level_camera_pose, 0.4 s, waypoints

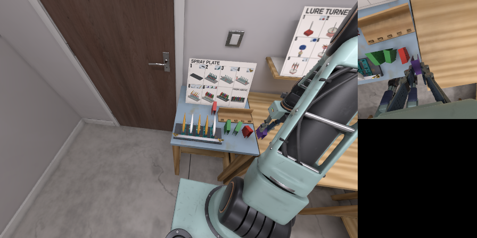R 455 603 374, 0 100 1, 100 0 -7, 20. Base. Camera 741, 0 81 59, 100 0 0
R614651343500600501600500493020 B500500500

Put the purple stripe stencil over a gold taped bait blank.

R599641346500600500600500492000
